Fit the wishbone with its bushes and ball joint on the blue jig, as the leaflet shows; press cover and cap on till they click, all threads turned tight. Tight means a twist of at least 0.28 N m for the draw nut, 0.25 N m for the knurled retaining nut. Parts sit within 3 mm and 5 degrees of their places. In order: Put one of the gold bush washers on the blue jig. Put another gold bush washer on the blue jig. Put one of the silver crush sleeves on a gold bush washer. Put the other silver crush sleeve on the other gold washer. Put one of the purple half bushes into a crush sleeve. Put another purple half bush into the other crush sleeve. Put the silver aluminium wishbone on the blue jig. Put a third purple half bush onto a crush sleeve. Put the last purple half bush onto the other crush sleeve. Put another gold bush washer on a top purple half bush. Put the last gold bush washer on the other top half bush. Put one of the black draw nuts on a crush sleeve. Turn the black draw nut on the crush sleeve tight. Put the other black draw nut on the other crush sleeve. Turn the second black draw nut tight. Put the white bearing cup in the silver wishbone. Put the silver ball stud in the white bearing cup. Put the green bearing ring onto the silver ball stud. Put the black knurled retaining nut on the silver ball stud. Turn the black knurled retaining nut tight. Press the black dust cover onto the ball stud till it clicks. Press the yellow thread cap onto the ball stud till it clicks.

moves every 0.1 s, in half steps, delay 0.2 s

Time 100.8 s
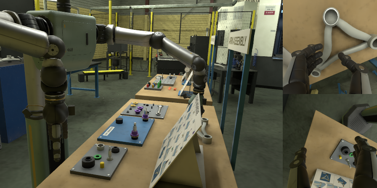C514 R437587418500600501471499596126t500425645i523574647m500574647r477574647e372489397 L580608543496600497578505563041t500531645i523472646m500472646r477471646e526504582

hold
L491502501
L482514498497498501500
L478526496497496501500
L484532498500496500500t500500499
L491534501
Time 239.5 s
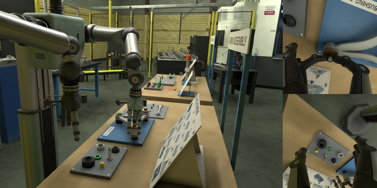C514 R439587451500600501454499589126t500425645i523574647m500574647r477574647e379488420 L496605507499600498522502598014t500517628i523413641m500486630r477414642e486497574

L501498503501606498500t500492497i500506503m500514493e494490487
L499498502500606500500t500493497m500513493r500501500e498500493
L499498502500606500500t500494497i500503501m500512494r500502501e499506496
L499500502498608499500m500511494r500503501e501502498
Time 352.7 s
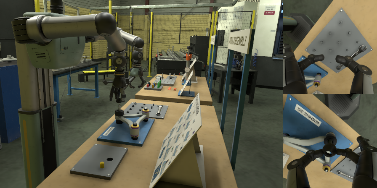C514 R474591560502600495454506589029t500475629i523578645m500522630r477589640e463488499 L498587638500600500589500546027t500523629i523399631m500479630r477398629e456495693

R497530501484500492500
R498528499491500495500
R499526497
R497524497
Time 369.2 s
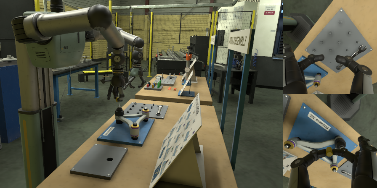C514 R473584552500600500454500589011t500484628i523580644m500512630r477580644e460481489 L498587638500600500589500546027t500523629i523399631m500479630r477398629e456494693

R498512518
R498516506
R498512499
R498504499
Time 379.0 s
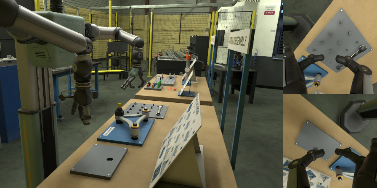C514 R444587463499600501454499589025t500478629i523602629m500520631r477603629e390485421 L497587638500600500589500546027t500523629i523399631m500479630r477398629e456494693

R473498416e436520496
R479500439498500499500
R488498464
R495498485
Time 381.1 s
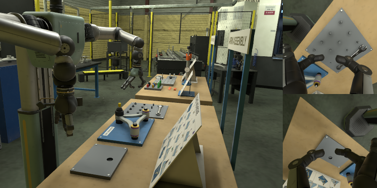C514 R437587441500600500454500589025t500478629i523602629m500520631r477603629e372491419 L497587638500600500589500546027t500523629i523399631m500479630r477398629e456494693

done
